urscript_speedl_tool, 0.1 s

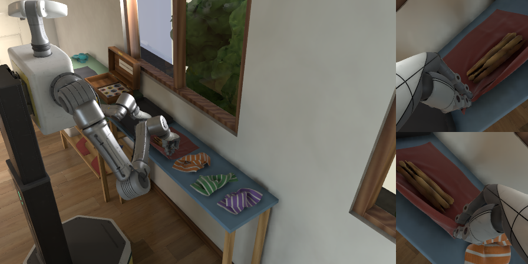R -117 1089 1429, -6 100 -7, 64 10 77, 0, tips 17 44 135, 26 54 136, 7 52 136, -11 47 60. L -257 1093 1596, -8 100 -5, -84 -9 -53, 0, tips 17 -41 136, 26 -52 135, 6 -51 136, -11 -45 62. Base. Camera 1137, 1 56 83, 100 -3 0

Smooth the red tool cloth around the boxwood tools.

speedl(in_tool([-0.006, 0.018, -0.013, 0.20, 0.00, 0.09]), a=5) # right
rq_move(255) # right
set_thumb([0.000, 0.000, 0.000]) # right
set_index([0.000, 0.000, 0.000]) # right
set_middle([0.000, 0.000, 0.000]) # right
set_ring([0.000, 0.000, 0.000]) # right
speedl(in_tool([-0.005, -0.030, -0.019, -0.18, 0.01, 0.01]), a=5) # left
rq_move(255) # left
set_thumb([0.000, 0.000, 0.000]) # left
set_index([0.000, 0.000, 0.000]) # left
set_middle([0.000, 0.000, 0.000]) # left
set_ring([0.000, -0.008, -0.009]) # left
set_base([0.000, 0.000, 0.00])
